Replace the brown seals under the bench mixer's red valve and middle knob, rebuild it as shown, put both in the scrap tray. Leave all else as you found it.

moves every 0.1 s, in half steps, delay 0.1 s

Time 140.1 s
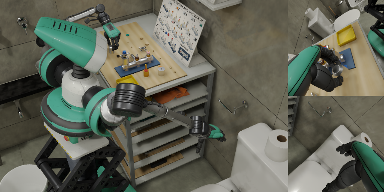C542 R556777484500600500578499563096t515488623i521606624m504606625r487607622l472604602e480675443 L441768659500600500437499578025t514474624i524433625m506437625r490457556l478459551e359729637

L486580501500526502500
L492570501500516502500
L496552500500506500500
L498536500
L500518498
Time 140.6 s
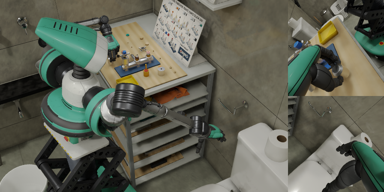C542 R556777484500600500578499563096t515488623i521606624m504606625r487607622l472604602e479675444 L438788659499600500454500589025t514474624i524433625m506437625r490457556l478459551e362732639

hold
hold
hold
Lt501493499i499505499m500502500
Lt500501500i500501500m500501500
Li500499500m500499500
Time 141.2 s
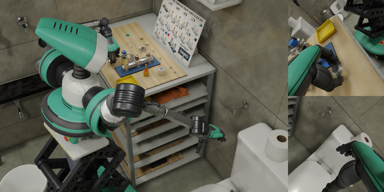C542 R556777484500600500578499563096t515488623i521606624m504606625r487607622l472604602e479675444 L438790659499600500454500589025t514475624i524433625m506437625r490457556l478459551e362733639

L498496500t500501500i500498500m500498500
L498484500t500501500i500498500m500497500
L500470500t500502500i500497500m500497500
L500462500t501504500i500496500m500492500r500500503l500501502
L502456500r500501503l501503503
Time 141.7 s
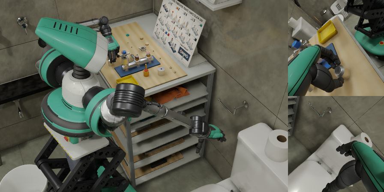C542 R556777484500600500578499563096t515488623i521606624m504606625r487607622l472604602e479675444 L438787659499600500454500589031t514478624i524430625m506434626r490457556l478459551e361732638

L506440500t501501500r500502507l501502505
L512422499i500499500r500501504
L524412496l501500503e523474509
L542412493r500500502l500500502
L565430490l500500502
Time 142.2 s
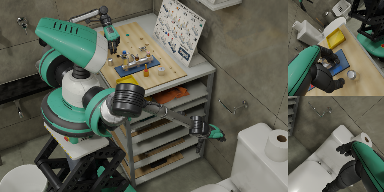C542 R556777484500600500578499563096t515488623i521606624m504606625r487607622l472604602e479675444 L441769659500600500454500589039t515480624i524427625m506427626r490459562l479461557e364729639

L585458487r500500502
L599480486r500500502l500500501
L601498486
L593524486
L581546489e568502502
